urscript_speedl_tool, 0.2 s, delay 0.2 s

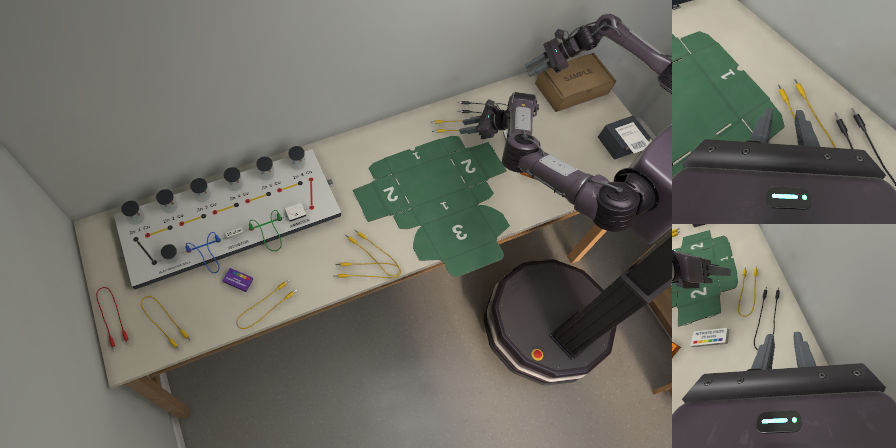R 702 1610 1451, -76 64 -9, -11 1 99, 27. L 457 1677 1247, -71 64 29, 38 0 92, 32. Base. Camera 2612, 0 89 45, 100 0 0

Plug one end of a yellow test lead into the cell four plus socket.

speedl(in_tool([0.000, 0.000, 0.000, 0.00, 0.00, 0.00]), a=5) # right
rq_move(192) # right
speedl(in_tool([-0.007, 0.002, 0.004, 0.00, 0.00, 0.00]), a=5) # left
rq_move(181) # left
set_base([0.000, 0.000, 0.00])
